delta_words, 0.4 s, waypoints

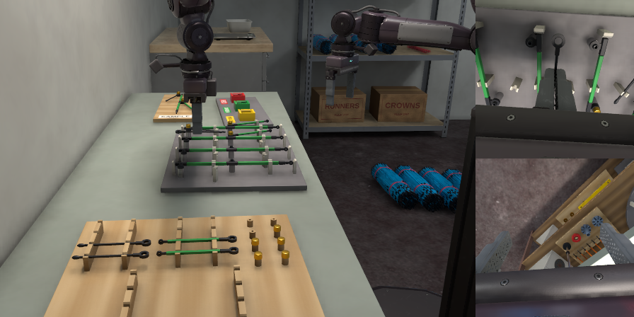R 295 331 1404, 0 100 0, -63 0 -78, 110. L -93 329 1091, 0 100 0, 0 0 100, 2. Base. Camera 412, 0 35 94, 100 0 0

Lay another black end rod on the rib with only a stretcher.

R right 0 tipaway 0 L right 9 down 16 away 39 cw 18 close 2 B500500500
